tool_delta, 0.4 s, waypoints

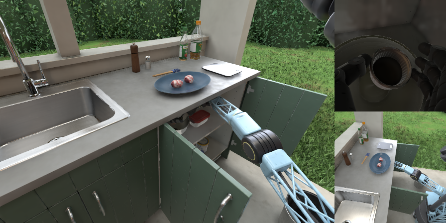R 37 630 918, -89 45 -7, -17 -17 97, 87, tips 0 -49 175, 30 61 178, 0 61 178, -30 53 178. Camera 764, 1 55 84, 100 -1 0

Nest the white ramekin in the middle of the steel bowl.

R464478524508479494485t500511499i500500500m500500500r500486499
